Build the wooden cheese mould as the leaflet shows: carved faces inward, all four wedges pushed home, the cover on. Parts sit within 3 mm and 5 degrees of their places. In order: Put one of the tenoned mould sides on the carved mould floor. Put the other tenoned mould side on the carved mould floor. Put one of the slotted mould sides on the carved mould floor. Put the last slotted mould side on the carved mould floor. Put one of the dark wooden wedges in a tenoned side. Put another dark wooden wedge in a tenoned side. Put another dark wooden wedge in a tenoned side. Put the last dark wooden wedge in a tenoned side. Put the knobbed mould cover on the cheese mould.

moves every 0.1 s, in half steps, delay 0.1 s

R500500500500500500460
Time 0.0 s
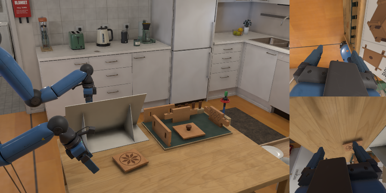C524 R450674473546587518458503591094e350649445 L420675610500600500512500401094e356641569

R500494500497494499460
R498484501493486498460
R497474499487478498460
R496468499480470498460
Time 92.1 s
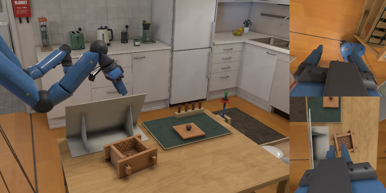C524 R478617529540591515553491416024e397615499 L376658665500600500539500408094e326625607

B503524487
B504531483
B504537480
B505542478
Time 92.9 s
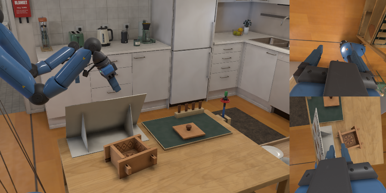C524 R469617540541591510542491410024e386615519 L385658688500600500527500404094e329625635

B508561467
B508562466
B508562466
B508563466
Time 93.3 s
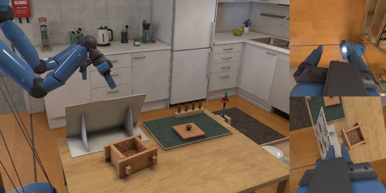C524 R463617550542591505533491406024e378615537 L395659705500600500517500401094e333625658

R501500497 B508562467
B508560467
B508557469
B507555470
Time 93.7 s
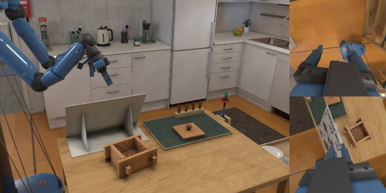C524 R459617561542591501523490403024e373615556 L407659722500600500507500400094e340625681

B507551473
B506546475
B505540478
B504534481
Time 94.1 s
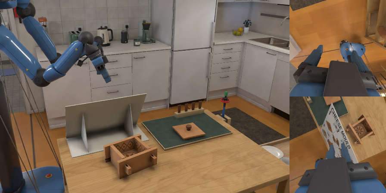C524 R456617570542591497515490402024e370615573 L417659735500600500499500400094e348625700

B503529484
B502522488
B502515492
B501508496
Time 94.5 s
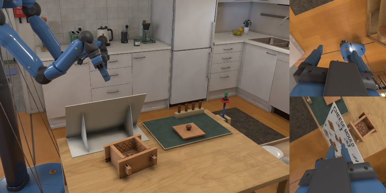C524 R455617574542591496510490401024e368615582 L423659741500600500494500400094e353625710

B501503498
B502501500
B505502501
B508504501
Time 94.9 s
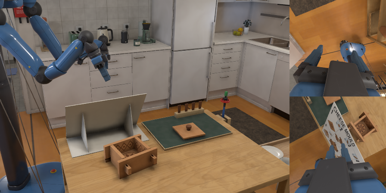C524 R455617574542591496510491401024e369615584 L424658741500600500494500400094e354625712

B511506501
B513508501
B516509502
B519509502
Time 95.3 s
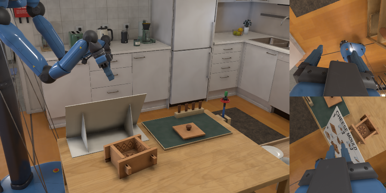C524 R461617578542591496510491401024e373615586 L430659744500600500494500400094e359625714

B521510502
B523511502
B525513502
B527514502
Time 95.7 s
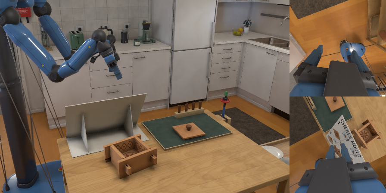C524 R471617582542591496511491401024e383615591 L439658749500600500495500400094e368625719

B528515502
B530515503
B531516503
B532517503
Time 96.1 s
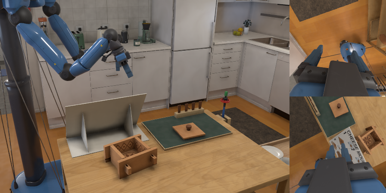C524 R485617590542591496512491401024e397615597 L452659756500600500496500400094e380625725

B533517503
B534517503
B535518503
B535518503
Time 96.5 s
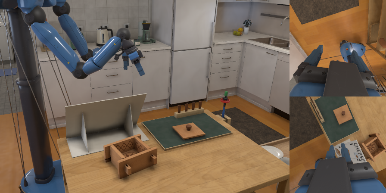C524 R501617598542591497512491401024e412615605 L466658764500600500496500400094e395625732

B535518503
B534518503
B534518503
B533517503
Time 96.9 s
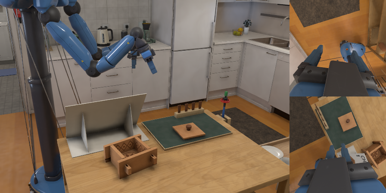C524 R518617608542591497513491401024e429615613 L481659773500600500497500400094e410625741

B532516503
B531516503
B530516503
B528514502
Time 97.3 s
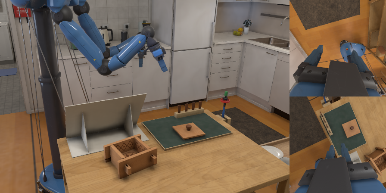C524 R533617616542591497514491401024e444615621 L495659781500600500498500400094e424625748

B526513502
B525513502
B523512502
B520510502
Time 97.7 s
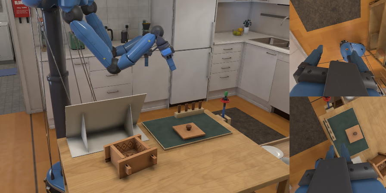C524 R545617623542591498515491402024e457615627 L506659788500600500499500400094e436625755

B517509502
B515508501
B513506501
B510505501
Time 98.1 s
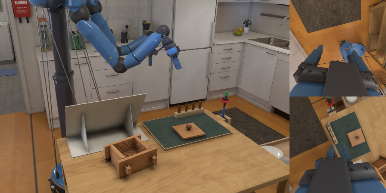C524 R553617628542591498515491402024e465615632 L513659792500600500499500400094e444625759

B507504501
B505502500
hold
hold
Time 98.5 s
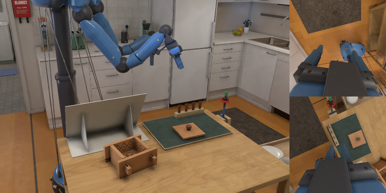C524 R556617629542591498515491402024e469615634 L516659794500600500500500400094e447625761

hold
R501512497
R505530496
R510552499500496500500
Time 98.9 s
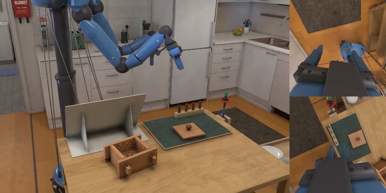C524 R556619629542591498515491402024e468615634 L515658794500600500500500400094e447625761

R513570500502492499500
R510586499502488499500
R508600499500484500500
R503606501502482499500
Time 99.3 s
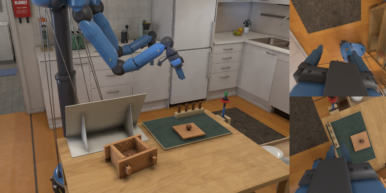C524 R558636629542591502523491403024e463618633 L515659794500600500500500400094e447625761

R499606503504482501500
R495598504508482499500
R494588506512484498500
R494574506510488499500
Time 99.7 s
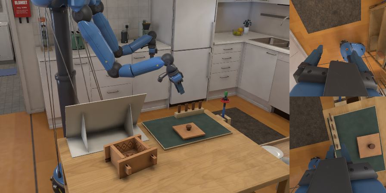C524 R558659629541591512536496407024e457622632 L515659794500600500500500400094e447625761

R495560504506492500500
R495546504
R496534501
R498516501
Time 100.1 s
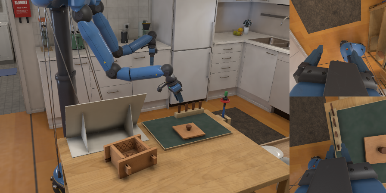C524 R557672630540590518540500408024e455623631 L515659794500600500500500400094e447625761

R500504500
hold
hold
R500510500
R500520500
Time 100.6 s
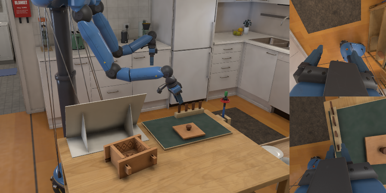C524 R557673630540590518540500408024e455623631 L515659794500600500500500400094e447625761

R500528500
R500528500
R500524500
R498518501
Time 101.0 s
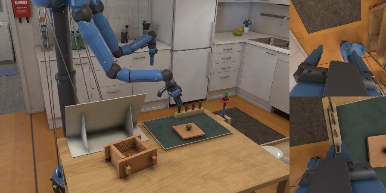C524 R557680630540590518540500408024e455623631 L515659794500600500500500400094e447625761

R498510501
hold
R500500500
hold
R500500500500500500476
hold
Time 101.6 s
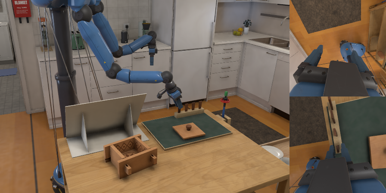C524 R557682630540590518540500408024e455623631 L515659794500600500500500400094e447625761

hold
hold
hold
hold
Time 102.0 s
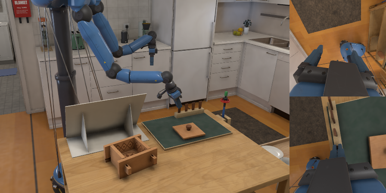C524 R557682630540590518540500408005e455623631 L515659794500600500500500400094e447625761

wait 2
R500480500
R499458498
R496438495500502500500
R494428487500504500500
